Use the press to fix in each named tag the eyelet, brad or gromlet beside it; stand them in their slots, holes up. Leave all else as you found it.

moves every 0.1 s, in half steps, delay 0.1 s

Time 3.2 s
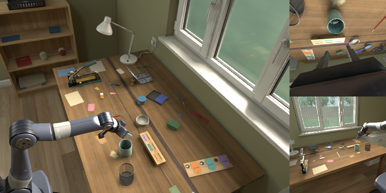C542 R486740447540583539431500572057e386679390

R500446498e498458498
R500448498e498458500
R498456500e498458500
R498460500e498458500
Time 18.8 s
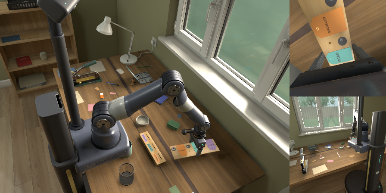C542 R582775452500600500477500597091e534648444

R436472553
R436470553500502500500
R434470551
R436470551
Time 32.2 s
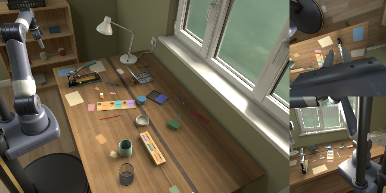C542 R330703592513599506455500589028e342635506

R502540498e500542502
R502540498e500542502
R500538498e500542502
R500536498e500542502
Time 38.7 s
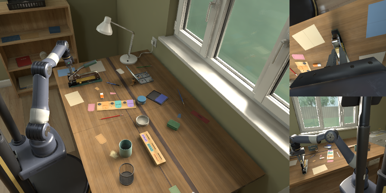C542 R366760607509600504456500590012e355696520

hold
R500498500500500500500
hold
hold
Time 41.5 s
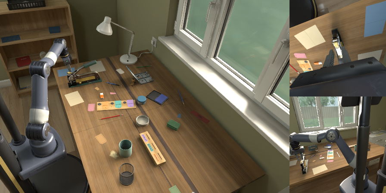C542 R366754607512599506457500590026e354695519

R508488502
R504494500
R502496498
hold
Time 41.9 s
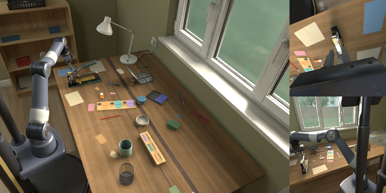C542 R367753608513599506457500590026e355695519

hold
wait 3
R511492488500494500488
R521484479498486500500
R535476467498480502500
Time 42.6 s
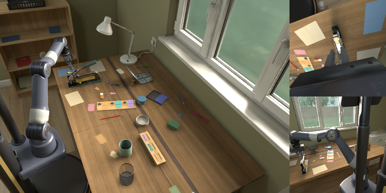C542 R369751606513599507452500588014e355694517

R544472458498474502500
R552468450496468502500
R554470448496466502500
R556480446496466504500
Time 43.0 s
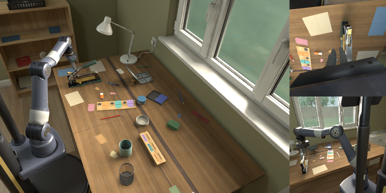C542 R380745596510599507434501575014e359689509

R556490446496466504500
R556504446496466502500
R554518446496466502500
R556530446496464502500
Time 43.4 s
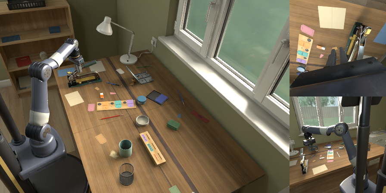C542 R392746585506600507416501555014e363685501

R556540446494464502500
R556546446496466502500
R554548446496466502500
R556548446496466502500
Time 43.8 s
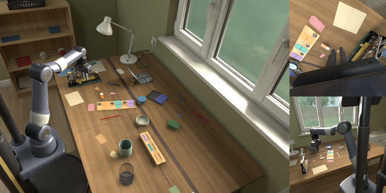C542 R406757573503600504404501528014e366684496

R556548446496464502500
R556548446496464502500
R556548444496466502500
R554548446496466502500
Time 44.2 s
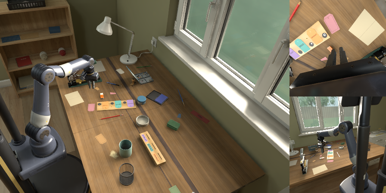C542 R419768561500600502400500502014e371684494

R550550450496468502500
R540558462496476500500
R525560475498484500500
R511544488
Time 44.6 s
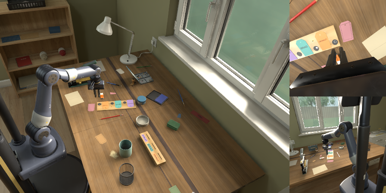C542 R426779555499600500401499486014e376686495

R502526496
R500514498
R500506498
R500502498
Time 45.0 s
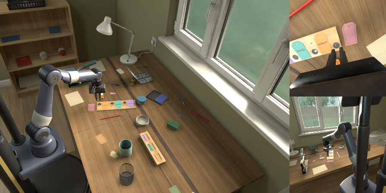C542 R426783554500600500401500486014e377687496

hold
hold
R500498500
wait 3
R502514498500498500500
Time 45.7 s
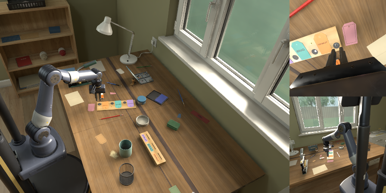C542 R426783554500600500401500486014e378687496

R502530496
R502534496
R502530498
R502522498
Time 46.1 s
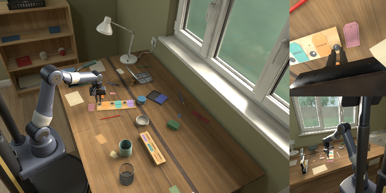C542 R427789554500600500401500485014e380689498

R500514498
R498506498
hold
hold
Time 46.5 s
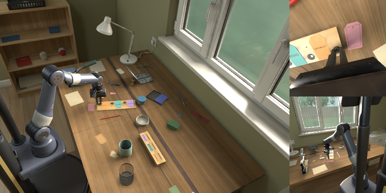C542 R427792554500600500401500485014e380689499

R500498498500500500492
hold
hold
hold
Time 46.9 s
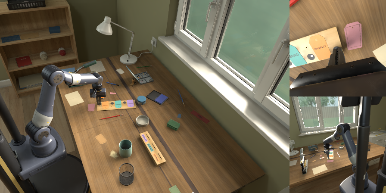C542 R427792554500600500401500485004e380689499

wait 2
R500486500
R504472500
R520468507
R539472514
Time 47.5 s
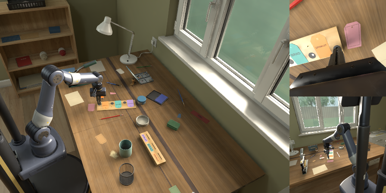C542 R429788555500600500401500485004e380689498

R549486516500498500500
R547500516
R530510509
R510512504
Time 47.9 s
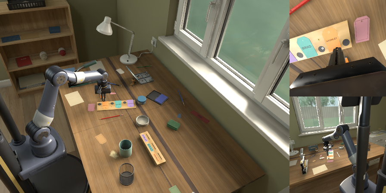C542 R438787558500600500401499484004e386693502

R500508500
hold
R500500498
R500500498
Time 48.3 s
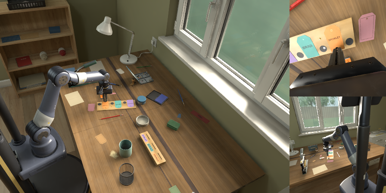C542 R438788558500600500401500484004e386693502

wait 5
R498498498
hold
hold
hold
R498506498
R498512498500502500512
R498510498
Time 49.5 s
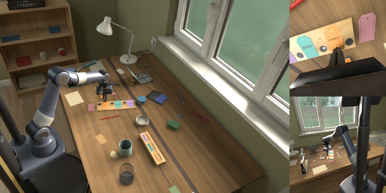C542 R438790558500600500401500485008e386693503

hold
hold
hold
hold
R500480498502500500540
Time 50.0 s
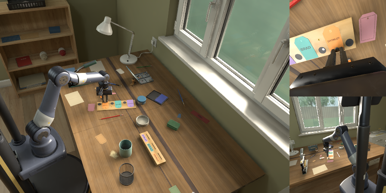C542 R438790558500600500401500485016e386693503

R498464496504498502540
R490474490510496510540
R483494483517494519540
R481504479525492523500
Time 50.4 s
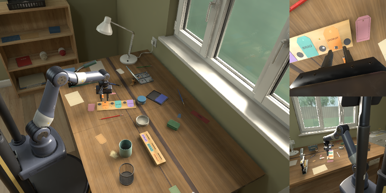C542 R436786556492599507402494482044e386691499

R481504481529492521500
R485502481531494519500
R489502484533496515500
R495500484534500511500
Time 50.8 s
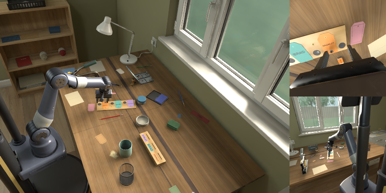C542 R433787552477592531405485474066e387689492

R499498484534502509500
R503496484536504506500
R509494484536506502500
R515492483536510498500
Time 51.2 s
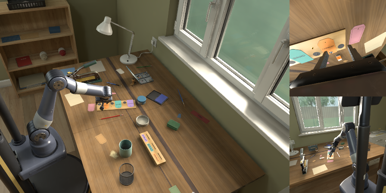C542 R434786549476580555404489474066e389688486

R521492479534512495500
R521494479528514493500
R521496483522514491500
R515496487516510493500
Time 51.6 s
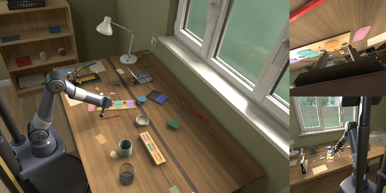C542 R439785545485569571402497482066e389687480

R508496490510504496500
R504498496504502498500
hold
hold
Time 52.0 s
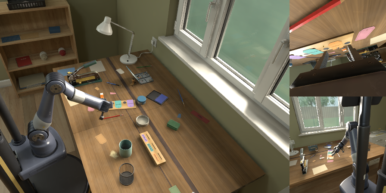C542 R440785544488566574401500484066e390687479

hold
R500498498
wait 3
R500512504
R502524506
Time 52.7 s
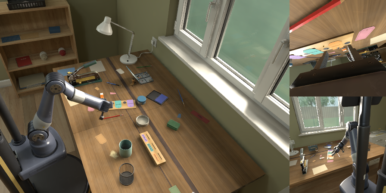C542 R440785544488566574401500484066e390687479

R504526506
R504520506
R502512504
R500502500502502500500
